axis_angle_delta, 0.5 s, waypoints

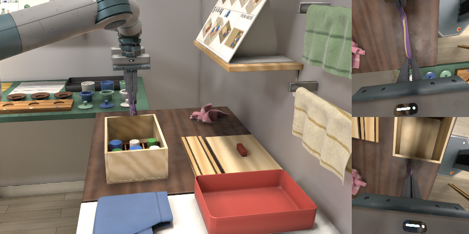R 557 118 133, 0 0 -100, -100 0 0, 2. L 557 286 133, 0 0 -100, -100 1 0, 8. Base. Camera 476 -1122 532, 18 92 -35, 98 -19 0

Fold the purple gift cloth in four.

right position: 1.5 0.0 -3.2; rotation: 0.67 -0.48 0.57 0.1; gripper: 0.2
left position: 1.5 0.0 -3.2; rotation: 0.29 -0.95 0.10 0.1; gripper: 0.7
base: 0.0 0.0 0.0
